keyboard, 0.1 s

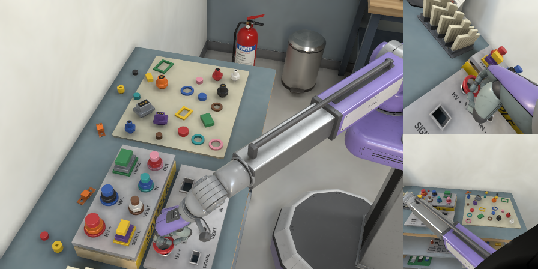R -69 1029 578, 8 100 0, -100 8 -1, 0, tips 18 38 104, 19 54 103, 7 33 77, -8 29 70, -18 31 62. Base. Camera 1086, 1 72 69, 100 -1 0

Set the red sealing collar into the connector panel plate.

> f3
